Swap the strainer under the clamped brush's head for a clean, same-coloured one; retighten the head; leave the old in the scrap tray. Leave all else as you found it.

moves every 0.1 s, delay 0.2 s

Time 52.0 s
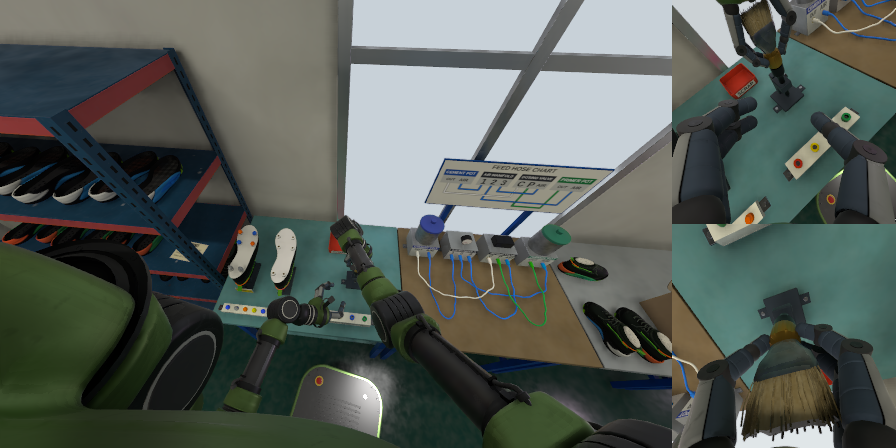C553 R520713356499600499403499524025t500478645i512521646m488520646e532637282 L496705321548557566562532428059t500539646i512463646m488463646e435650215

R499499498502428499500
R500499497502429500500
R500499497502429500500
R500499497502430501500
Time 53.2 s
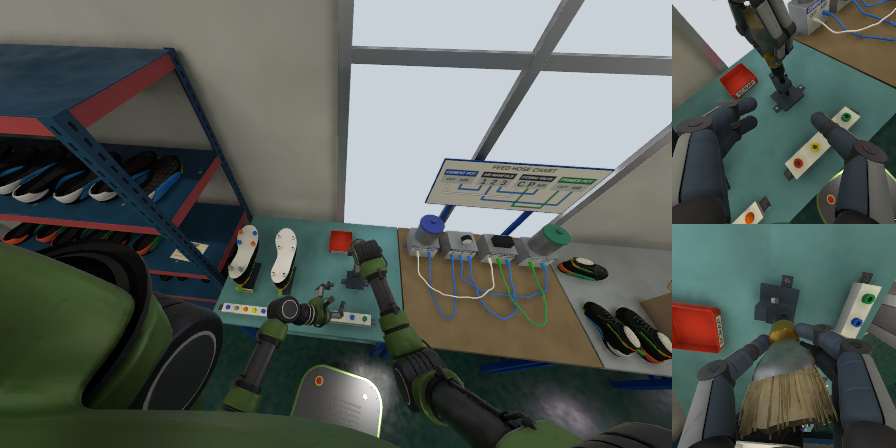C553 R519713355501600499514499401025t500477646i512520646m488519646e544654255 L496705321548557566562532428059t500539646i512463646m488463646e435650215

R501499498500500500500
hold
Rt500517493i500491497m500490496
hold
Rt500515495i500492498m500491497
R501497498501502501500t500506499i500497499m500496499
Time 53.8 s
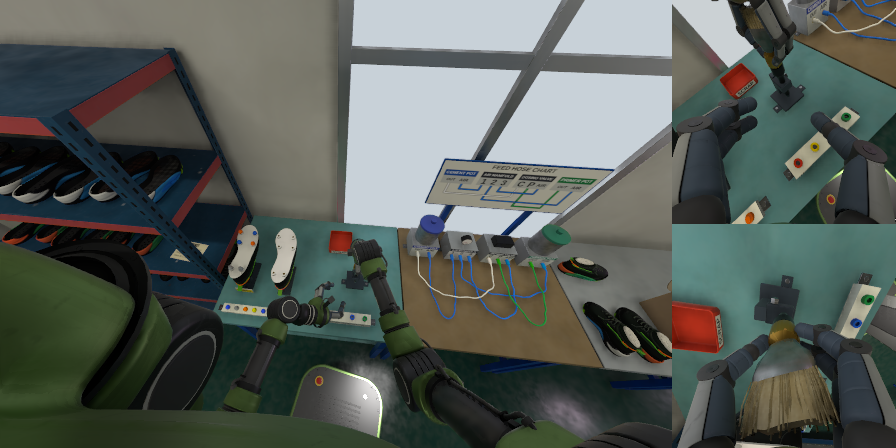C553 R519713356501600499515499401025t500477645i512520646m488519646e545654255 L497705321548557566562532428059t500539646i512463646m488463646e435650215

R501495498502505501500t500499500i500501500m500501500
R501495499502506500500t500498500i500502500m500502500
R501496499501506500500t500498500i500503500m500503500
R500498500501511500500t500497500i500504500m500504500
R500499500501518500500t500495500i500506500m500508500
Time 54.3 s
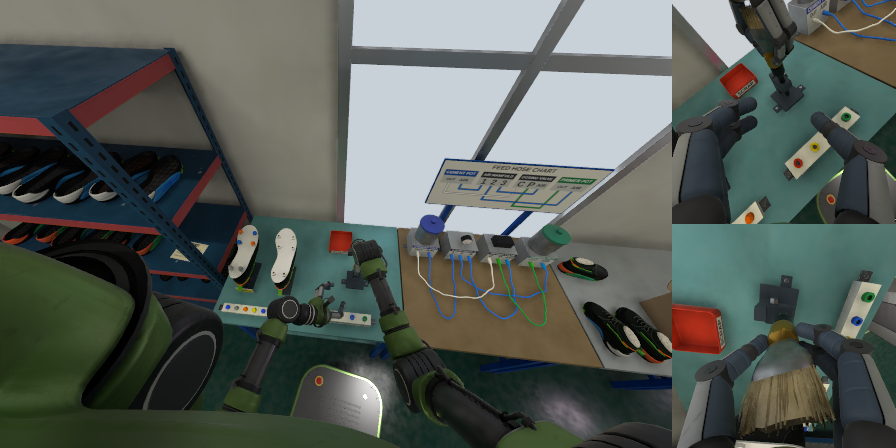C553 R520712356500600500511500401029t500474646i512521646m488520646e544655255 L497705322548557566562532428059t500539646i512463646m488463646e435650216

R500500499500534500500t500495499i500506500
R500500499500550500500t500497500i500504501
R500500499500562500500i500503501
R500500500501568500500t500501500
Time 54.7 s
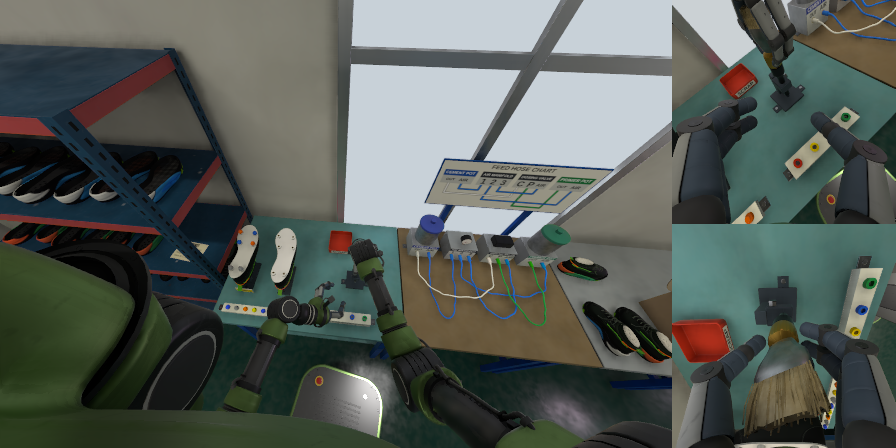C553 R519712356500600500490500400039t500470646i512526646m488526646e543654256 L496705322548557566562532428059t500539646i512463646m488463646e435650216

R500500500501570499500t500501500m500501500
R501499500501570499500
R501499500500570499500
R501499499500570499500
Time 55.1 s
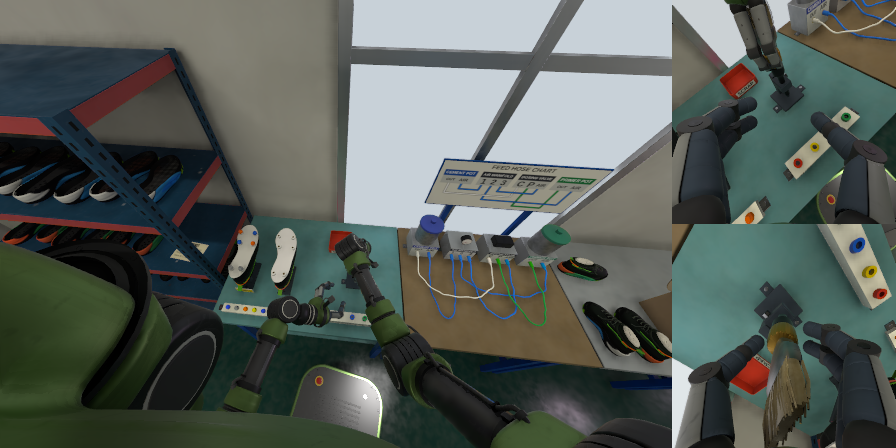C553 R520713356499600499424499435042t500469646i512529647m488529646e538650264 L497705322548557567562532428059t500539646i512463646m488463646e435650216

R501498499500570499500
R501498499500570499500
R501498498499570500500
R501499499499570500500
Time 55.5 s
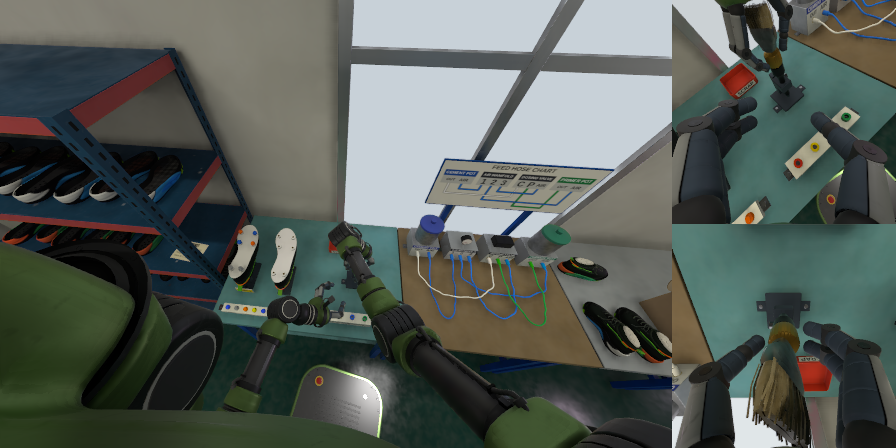C553 R519713356499600500401499513042t500470646i512529647m488529646e533640278 L497705322548557566562532428059t500539646i512463646m488463646e435650216

R501499499499570500500
R501499500499570500500
R502499498499570500500
R501498497499570500500
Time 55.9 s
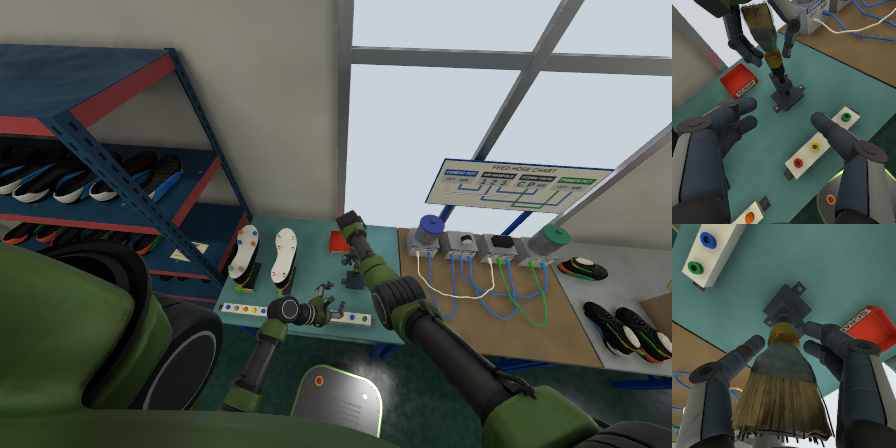C553 R519713356499600500443499582042t500470646i512529647m488529646e533629291 L497705322548557566562532428059t500539646i512463646m488463646e435650216

R501498497500570500500
R501498497500569501500
R501498497499552501500
R500498497499529501500
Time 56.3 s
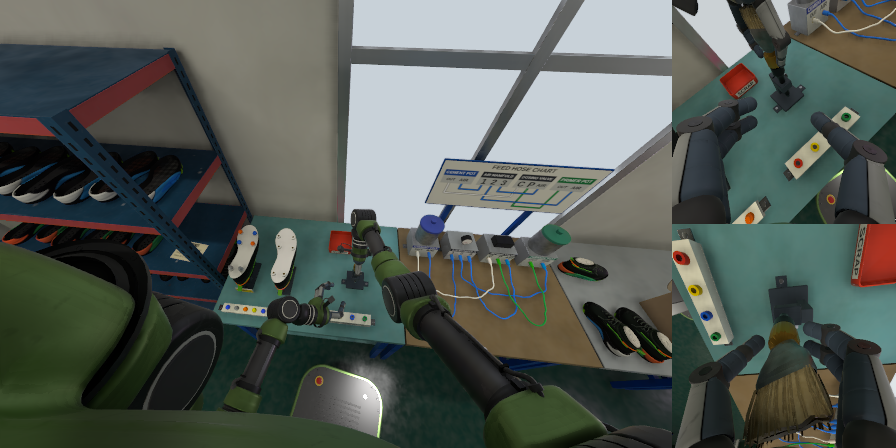C553 R519713356500600501522499598042t500470646i512529647m488529646e539630292 L496705321548557566562532428059t500539646i512463646m488463646e435650215

R500499498
hold
hold
hold
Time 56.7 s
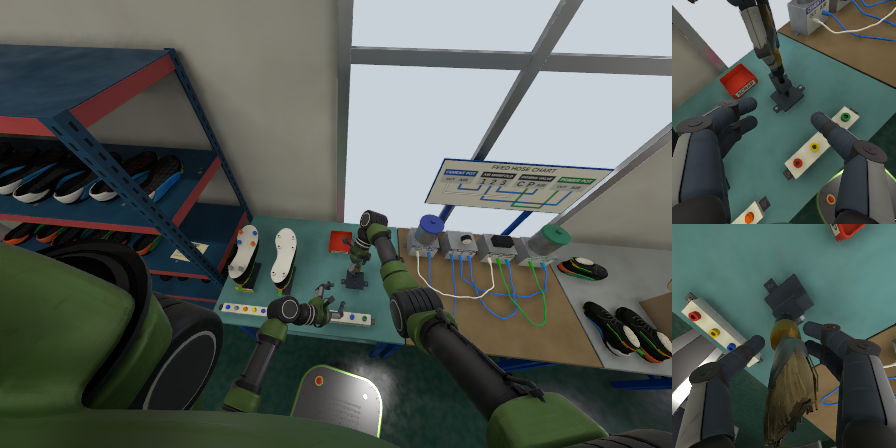C553 R519713356500600500563500578042t500470646i512529647m488529646e543636286 L496705322548557566562532428059t500539646i512463646m488463646e435650216

R500499499500497500500t500505500i500495500m500495500
R501499498500495500500
R501499499500495500500t500505500i500494500
R501499499500495500500t500505500i500494500m500495500
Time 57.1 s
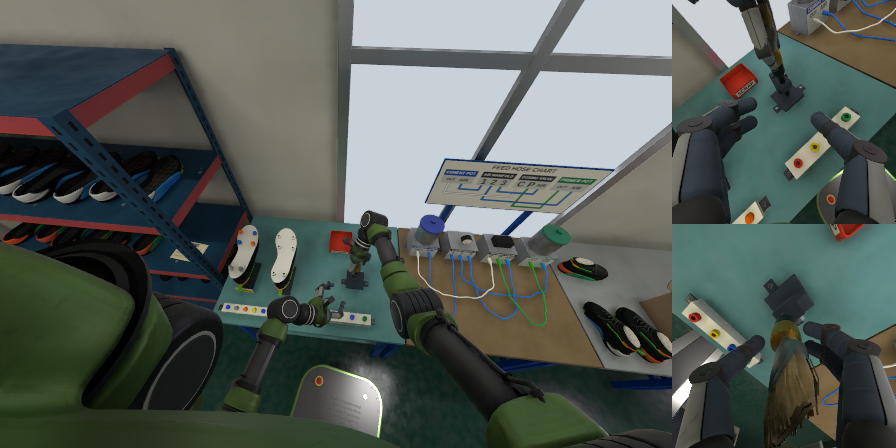C553 R519713355500600500563500578041t500471646i512528647m488529646e543636286 L497705322548557566562532428059t500539646i512463646m488463646e435650216

R500499499500496500500t500505500i500495500m500495500
R500499498500495500500t500505500i500499500m500495500
R500499498500490500500t500501499i500498499m500499500
R500499498500482500500t500507498i500493498m500496499
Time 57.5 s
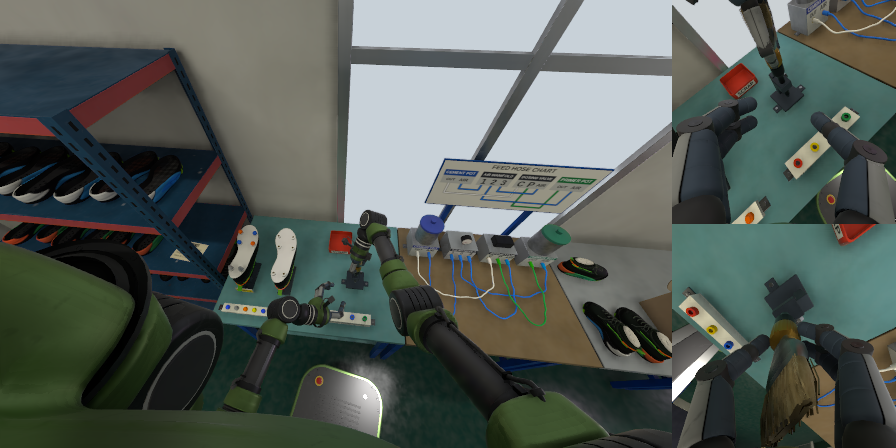C553 R519713355500600500558500582029t500476646i512523647m488523647e543635287 L496705322548557566562532428059t500539646i512463646m488463646e435650216

R500500499501465500500t500512495i500487496m500491497
R500500500501448500500t500516494i500484495m500487496
R500500500500437500500m500488496
R500499500499432500500
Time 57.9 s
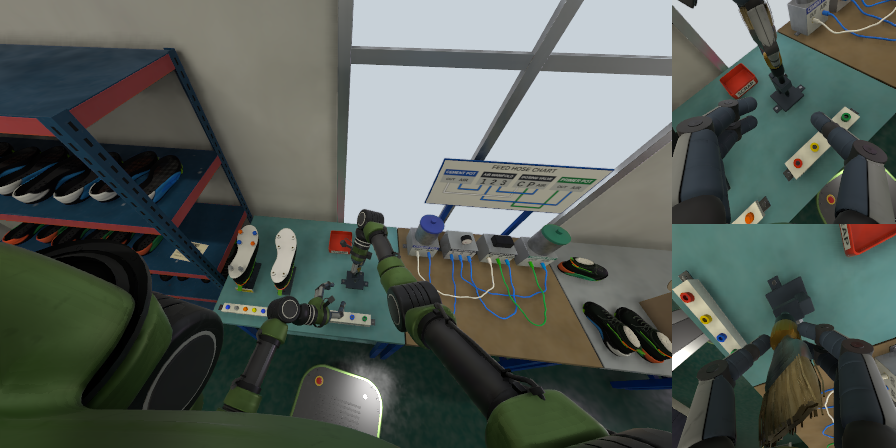C553 R519713355500600500540500592027t500478645i512522647m488521646e541633290 L496705322548557566562532428059t500539646i512463646m488463646e435650216

R500499499499430500500i500487496
R500498498500429499500
R500498498500429499500
R500498498500429499500
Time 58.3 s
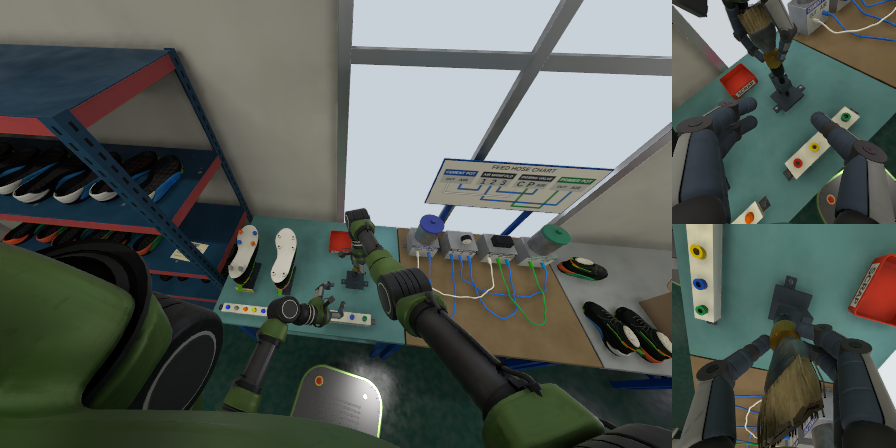C553 R520713356499600500465500594025t500478645i512521646m488520646e535627294 L496705322548557567562532428059t500539646i512463646m488463646e435650216

R500498498500430499500
R500499498501430499500
R500499498501429499500
R500499498501429499500
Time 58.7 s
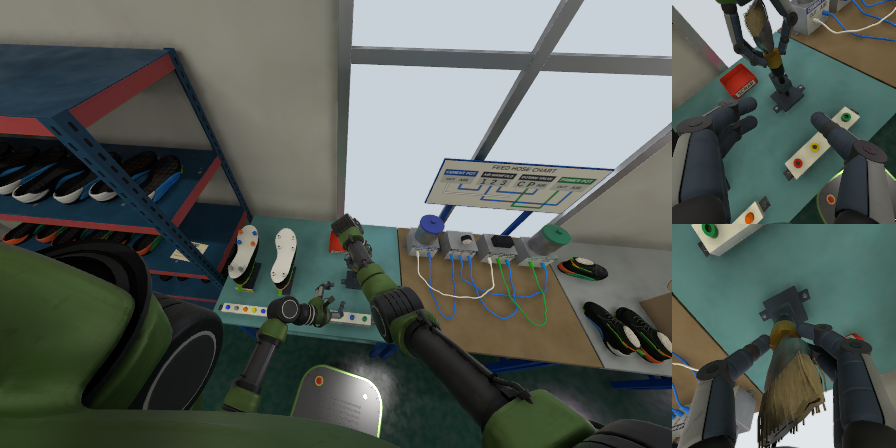C553 R520713356499600499407499537025t500478645i512521647m488520646e532636283 L496705321548557566562532428059t500539646i512463646m488463646e435650216

R500499498501429499500
R500499498501429500500
R500499498501429500500
R500498498501430500500
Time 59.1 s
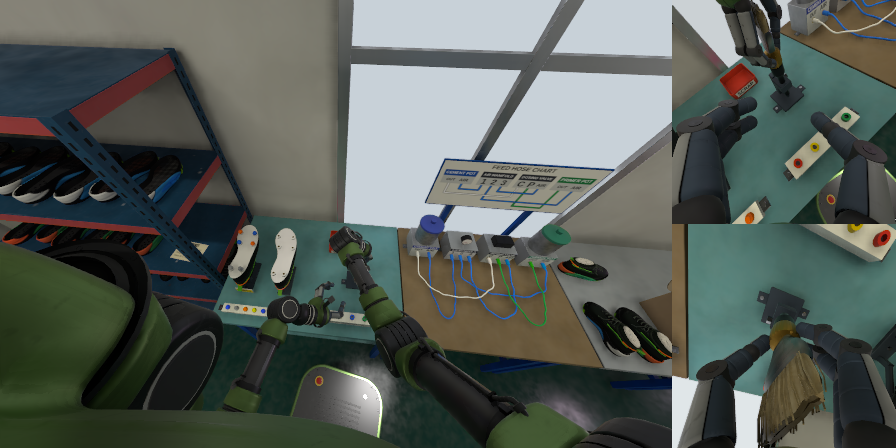C553 R520713356500600499410499456025t500478645i512521647m488520646e535647269 L496705321548557566562532428059t500539646i512463646m488463646e435650216

R500498498501432500500
R500498498502435501500
R500497498502452501500
R501495498
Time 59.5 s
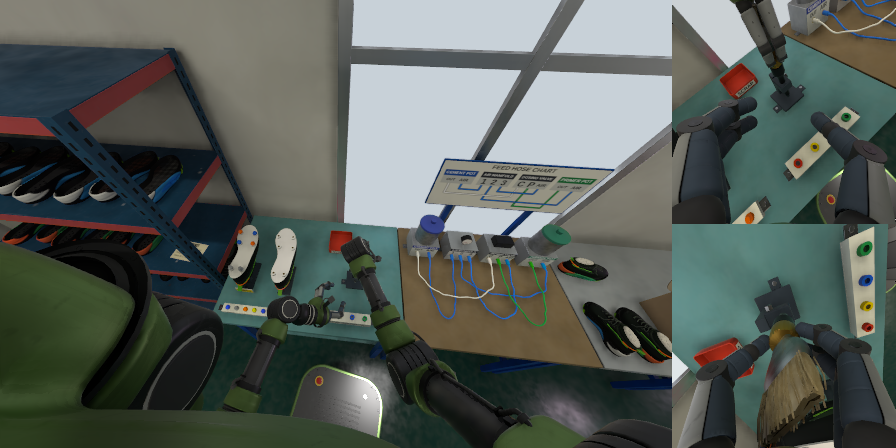C553 R519713356501600498472499404025t500478645i512521647m488520646e541653258 L496705321548557566562532428059t500539646i512463646m488463646e435650215

R501495498501490501500
hold
hold
hold
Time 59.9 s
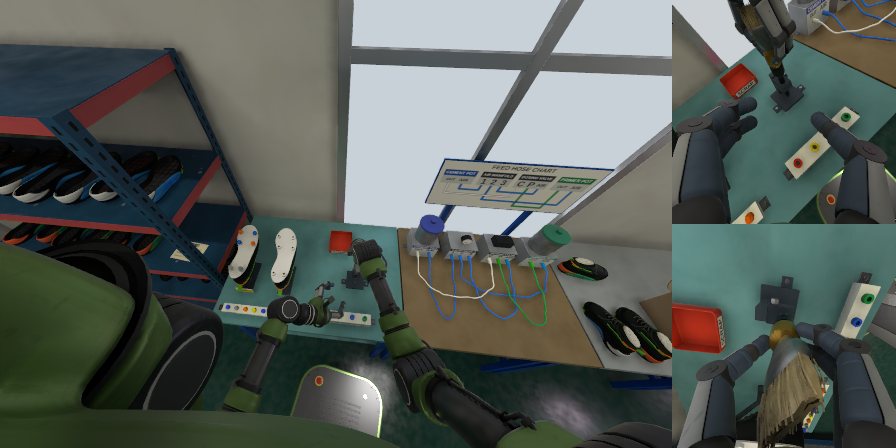C553 R519712356501600500513500401025t500478645i512521647m488520646e544655255 L496705322548557566562532428059t500539646i512463646m488463646e435650216

R500492500 Lt500497500i500502500m500502500
R500485500 Lt500489500i500511500m500511500
R502474499 Lt500488500i500512500m500512500
R506468496500501500500 Lt500488500i500512500m500512500
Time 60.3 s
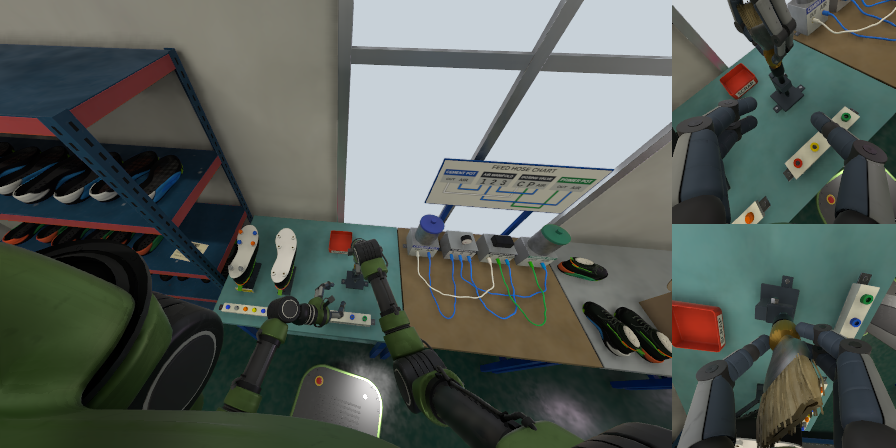C553 R519712356500600500514500401025t500478645i512521647m488520646e545655255 L497705322548557566562532428059t500539646i512463646m488463646e435650216

R518470491500505500500 Lt500496499i500503499m500503499
R532477485500509500500 L501500500t500485495i500511497m500511497
R547486479500513500500 L504501504t500496499i500502500m500502500
R557492475500515500500 L509502511t500487496i500510498m500510498
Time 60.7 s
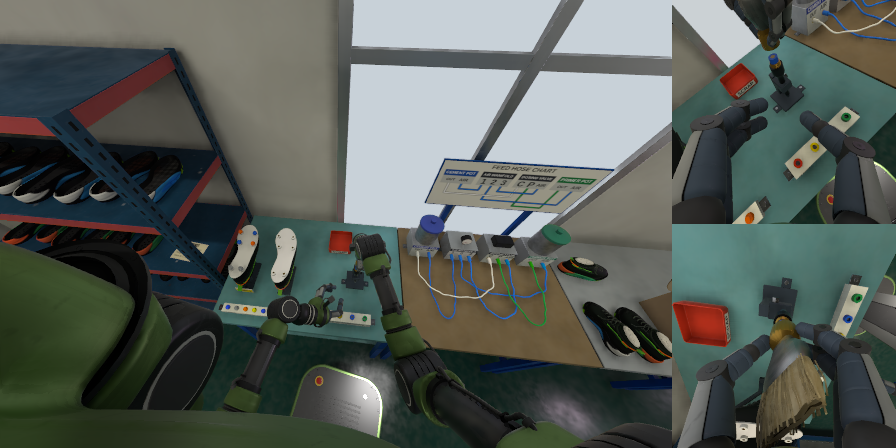C553 R522702355500600500512500401025t500478645i512521647m488520646e545655254 L497705322548557566562532428034t500526646i512475646m488475646e435650216

R562495474500517500500 L517504521t500504503i500499502m500499502
R562497474500517500500 L523506531500499500500t500496499i500504499m500504499
R556497476500516500500 L530509542t500507503i500496502m500496502
R549498479499513499500 L534510548500498500500i500497501m500497501
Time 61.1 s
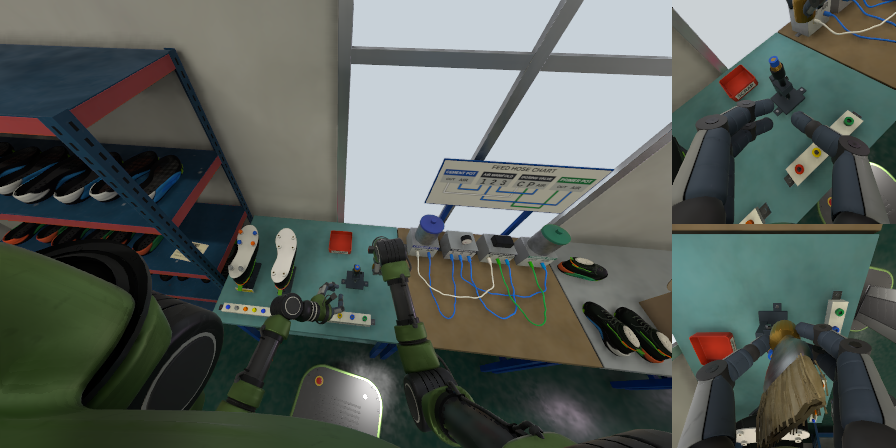C553 R539698348500600500495500400025t500478645i512521647m488520646e550658246 L499706326548557567562532428018t500516643i512482645m488482645e435652220

R537498484499510499500 L535511549i500497501m500497501
R526499488499507499500 L533511546
R514498493 L527510538500499500500
L521509530
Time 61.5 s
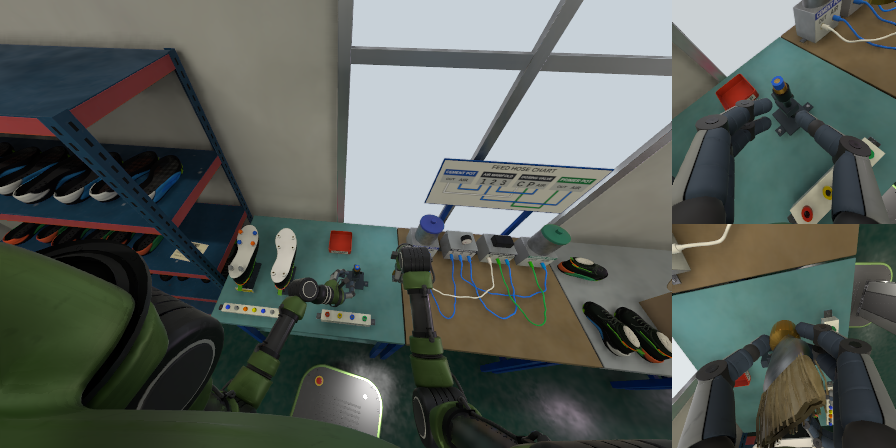C553 R555698341500600500480500402025t500478645i512521647m488520646e553659239 L508709339547557567563532429026t500522645i512479647m488479647e439658238

L515508521
L510507515
L506505508
hold
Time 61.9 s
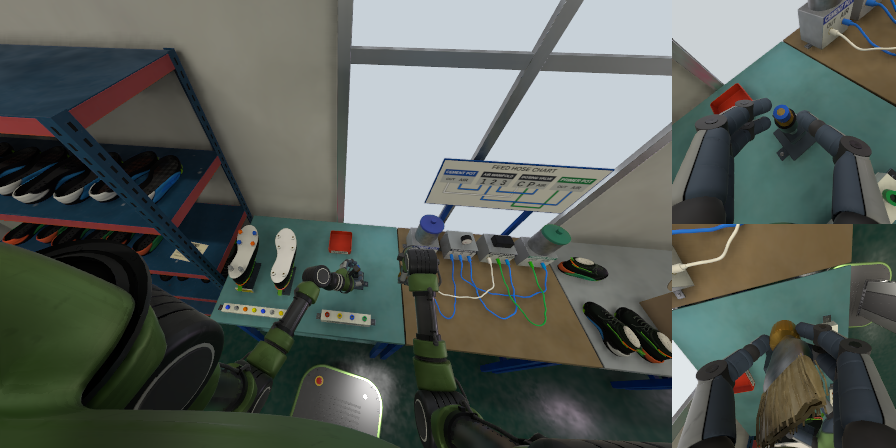C553 R560698339500600500476500403025t500478645i512521647m488520646e553659237 L518713353546557568564532430028t500523646i512478647m488478647e444660250

hold
L500499499
hold
hold
hold
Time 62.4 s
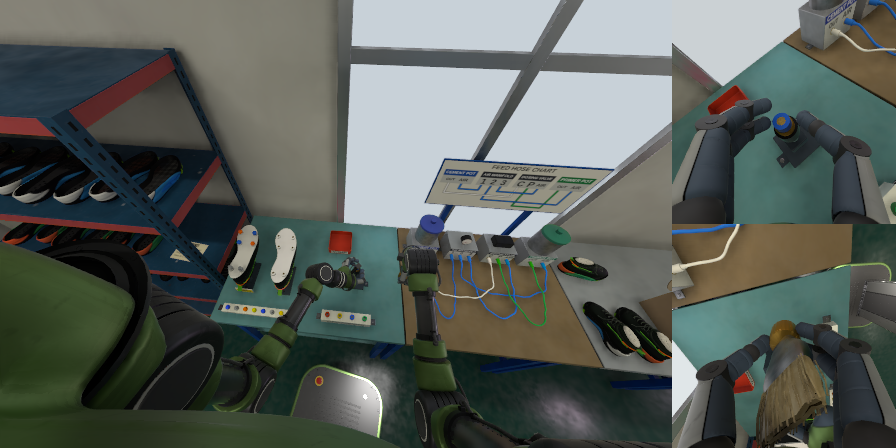C553 R560698339500600500476500403025t500478645i512521647m488520646e553659237 L520714355546557568564532430028t500523646i512478647m488478647e445660253

hold
L499499499
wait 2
L498500499500501500500t500495500i500505500m500505500
L498500500500503500500
L498500500t500494500i500505500m500505500
Lt500494500i500505500m500505500
Lt500495500i500505500m500505500
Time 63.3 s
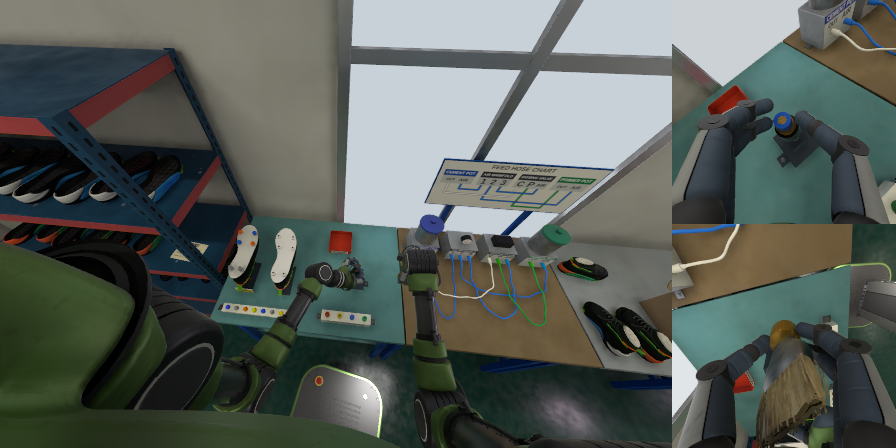C553 R560698339500600500476500403025t500478645i512521647m488520646e553659237 L519714355547557567563532429022t500520646i512481647m488481647e446660254

Lt500500499i500505500m500505500
Lt500498499i500502500m500501500
Lt500492497i500503498m500505498
Lt500486495i500506497m500508496
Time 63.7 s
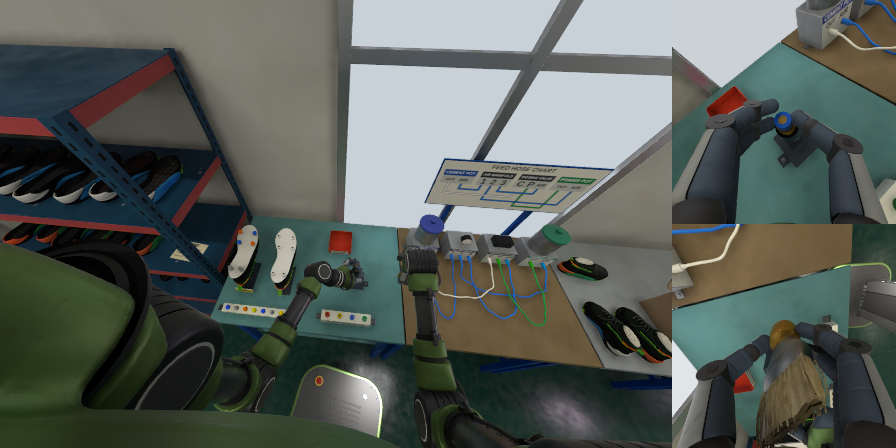C553 R560698339500600500476500403025t500478645i512521647m488520646e553659237 L519714355548557566562532428014t500517646i512487647m488485647e446660254

hold
Lt500489496m500509496
Lt500492497i500501500m500509497
Lt500491497i500501500m500511496
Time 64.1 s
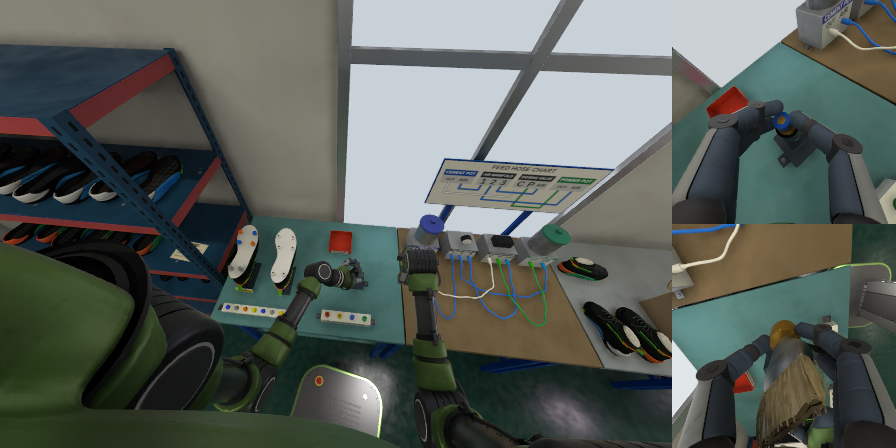C553 R560698339500600500476500403025t500478645i512521647m488520646e553659237 L519714355548557566562532428010t500514645i512491645m488484647e446660254

Lt500490496i500502500m500512496
L499496499t500488495i500503499m500514495
L499490499t500487494i500503498
L499482499t500486494i500503498m500515494
L499474499i500502499
L499471500t500487495
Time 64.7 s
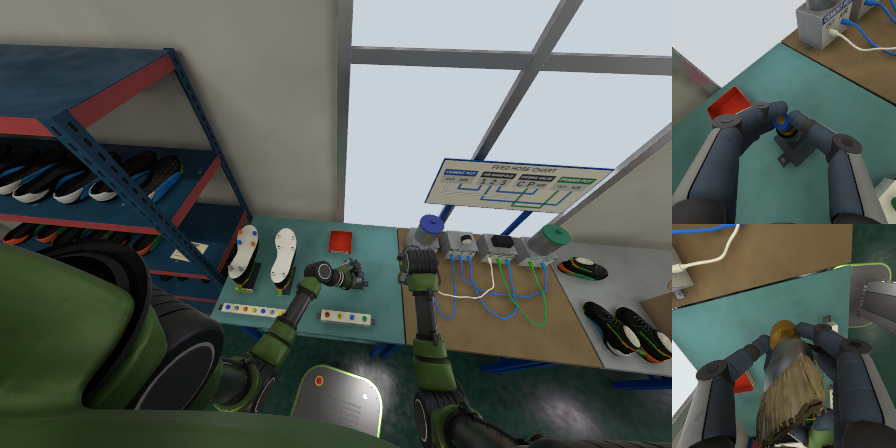C553 R560698339500600500476500403025t500478645i512521647m488520646e553659237 L519713355548558566562532428006t500513645i512496643m488484647e445660253

L498469502
L496475510500498500500
L494485522499496499500
L491497536499493497500t500490495m500518493
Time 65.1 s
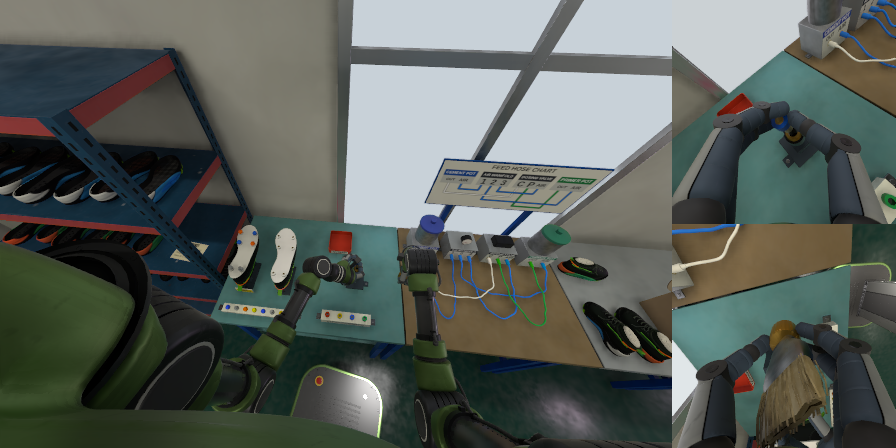C553 R560697339500600500476500403025t500478645i512521647m488520646e553659237 L519703356548557566562532428005t500512644i512497642m488483647e445660253

L487507547498491496500
L485515553498490496500
L484520555498489496500
L484526554498489496500
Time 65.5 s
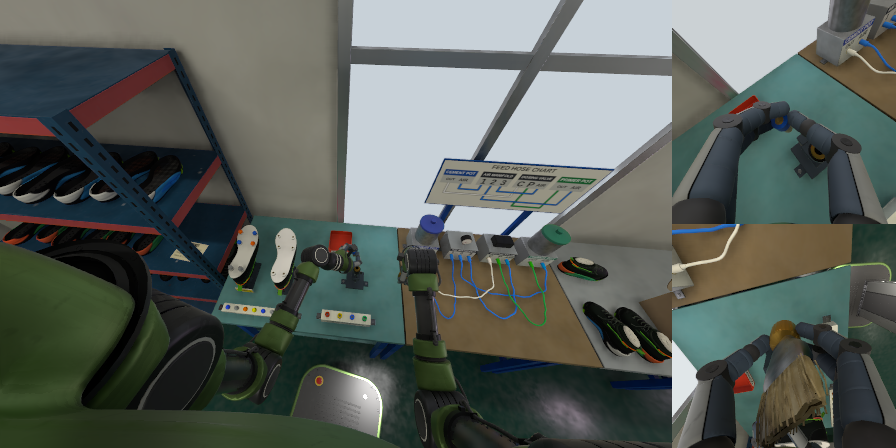C553 R560698339500600500476500403025t500478645i512521647m488520646e553659237 L515703369544557569568528433005t500512644i512497642m488483647e448660260

L485530553498489496500
L485534551498489496500
L486536549498488496500
L487536544498489497500
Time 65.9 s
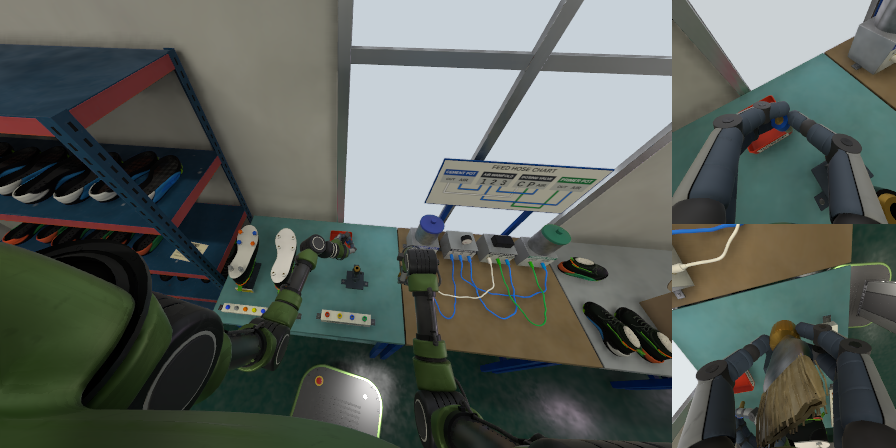C553 R560697339500600500476500403025t500478645i512521647m488520646e553659237 L510712388538557573578523441005t500512644i512497642m488483647e452658274

L489532538498490497500
L491526529499493498500t500490497
L494519521499495499500
R500499498 L495512512499497499500
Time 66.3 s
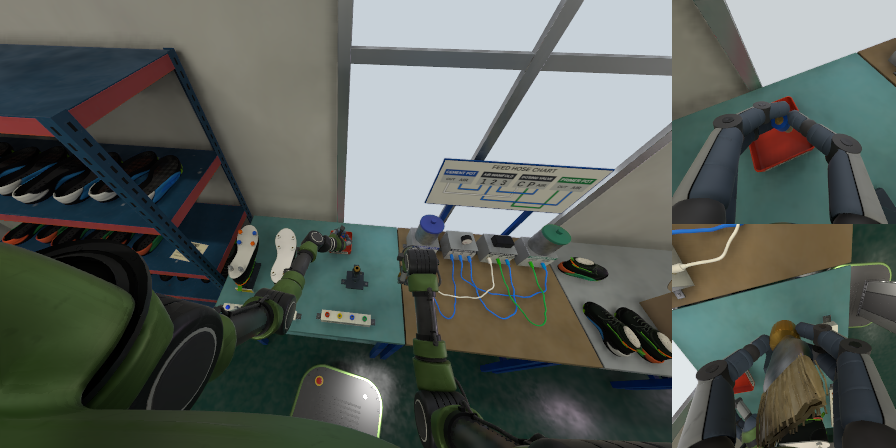C553 R560698339500600500476500403025t500478645i512521647m488520646e553659237 L507723402532557576585519450005t500512644i512497642m488483647e455652292

hold
hold
L500499499
hold
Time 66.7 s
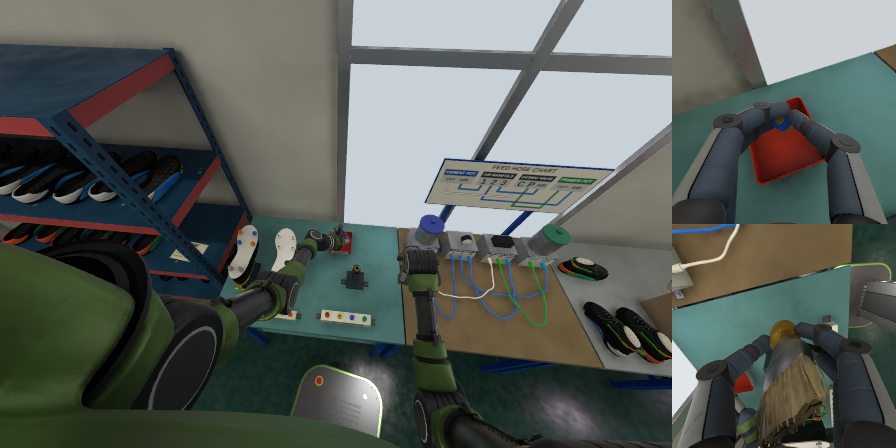C553 R560698338500600500476500403025t500478645i512521647m488520646e553659236 L505729408529557577587517454005t500512645i512497642m488483647e457646302

hold
hold
R500504499e500505501 L500504498e501505501
R500512499e500513501 L500512498e501513501
R500522499e500521500 L500521498e501520502
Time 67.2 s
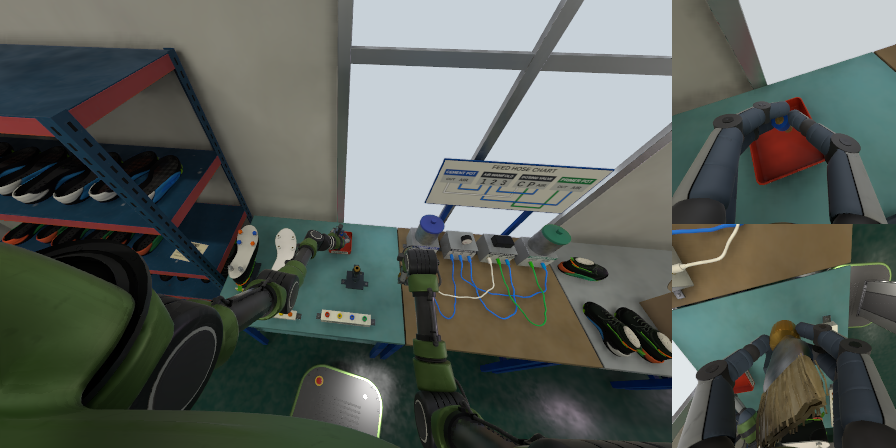C553 R560698338500600500476500403025t500478645i512521647m488520646e553659237 L505729408529557576587517454005t500512645i512497642m488483647e457646303

R500528499e500525500 L500528499e502521506
R500530499e500527500 L500530500e502521508
R500530499e500527500 L500529500e502523507
R500526499e500527501 L499525499e500527501
